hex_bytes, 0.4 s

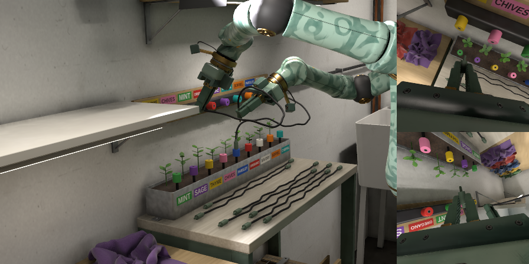R 119 242 1495, -80 52 -31, 38 3 -92, 12. L -6 204 1361, -49 87 6, 38 15 91, 12. Base. Camera 1362, -1 20 98, 100 4 0

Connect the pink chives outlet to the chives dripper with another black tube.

AAE6A7ACF820751849FFF8DA87190471F81E9ECFEF800800800
